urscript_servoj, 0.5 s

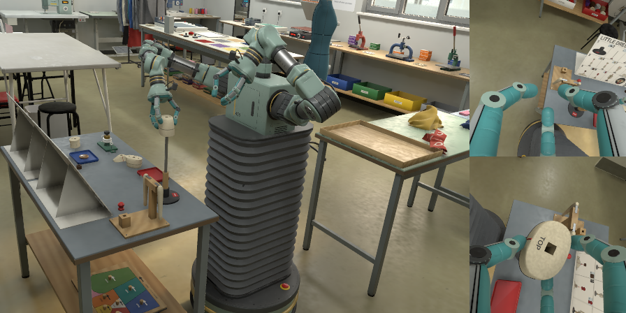R joints 114 42 -100 115 -83 61 -112, 457 -51 320, 12 57 -81, 97 -26 -4, 62, tips 0 -40 147, 33 19 147, -34 18 146. L joints 122 57 -65 122 -131 132 -27, 430 270 499, 64 -6 -76, 52 -70 49, 32, tips 0 24 146, 21 -12 146, -21 -12 146. Torso joints 334. Base. Camera 1263 1394 882, -58 -72 -38, -80 60 8
servoj([1.9924, 0.7387, -1.7482, 2.0140, -1.4505, 1.0728, -1.9461]) # right
rq_move(144) # right
set_thumb([0.000, -0.040, 0.147]) # right
set_index([0.033, 0.019, 0.147]) # right
set_middle([-0.034, 0.018, 0.146]) # right
servoj([2.1245, 0.9977, -1.1385, 2.1271, -2.2875, 2.2973, -0.4793]) # left
rq_move(197) # left
set_thumb([0.000, 0.024, 0.146]) # left
set_index([0.021, -0.012, 0.146]) # left
set_middle([-0.021, -0.012, 0.146]) # left
set_torso([0.334])
set_base([0.000, 0.000, 0.0000])

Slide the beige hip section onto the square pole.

servoj([1.8749, 0.7504, -1.8063, 2.0699, -1.5810, 0.9528, -1.8690]) # right
rq_move(171) # right
set_thumb([0.000, -0.033, 0.146]) # right
set_index([0.029, 0.014, 0.145]) # right
set_middle([-0.031, 0.014, 0.145]) # right
set_thumb([0.000, 0.025, 0.146]) # left
set_index([0.021, -0.011, 0.147]) # left
set_middle([-0.020, -0.011, 0.147]) # left
set_base([0.000, 0.000, 0.0003])
